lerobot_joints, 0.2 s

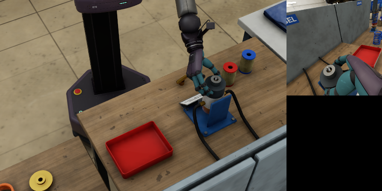R joints -64 58 -38 94 59 -16 55, 641 320 180, 56 54 -63, 70 -72 0, 67, tips 15 7 125, 24 88 125, 6 88 125, -10 40 59, -21 40 54. Torso joints 750. Camera 1494 -103 1238, -63 12 -77, 22 98 -2
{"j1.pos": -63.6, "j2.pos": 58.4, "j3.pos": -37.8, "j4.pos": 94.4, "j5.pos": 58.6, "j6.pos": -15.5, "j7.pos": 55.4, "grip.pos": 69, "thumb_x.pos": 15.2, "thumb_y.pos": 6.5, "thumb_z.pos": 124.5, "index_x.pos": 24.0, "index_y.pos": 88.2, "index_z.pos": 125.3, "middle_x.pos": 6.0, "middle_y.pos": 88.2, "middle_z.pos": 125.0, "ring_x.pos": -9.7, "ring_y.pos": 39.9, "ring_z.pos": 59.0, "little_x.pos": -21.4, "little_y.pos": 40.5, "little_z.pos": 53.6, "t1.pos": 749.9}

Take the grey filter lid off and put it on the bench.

{"j1.pos": -64.3, "j2.pos": 57.6, "j3.pos": -38.6, "j4.pos": 94.8, "j5.pos": 59.1, "j6.pos": -14.8, "j7.pos": 54.7, "grip.pos": 54, "thumb_x.pos": 16.3, "thumb_y.pos": 35.5, "thumb_z.pos": 120.7, "index_x.pos": 22.9, "index_y.pos": 73.2, "index_z.pos": 124.3, "middle_x.pos": 6.0, "middle_y.pos": 74.6, "middle_z.pos": 122.9, "ring_x.pos": -9.8, "ring_y.pos": 41.0, "ring_z.pos": 57.2, "little_x.pos": -21.2, "little_y.pos": 41.0, "little_z.pos": 51.9, "t1.pos": 749.9}
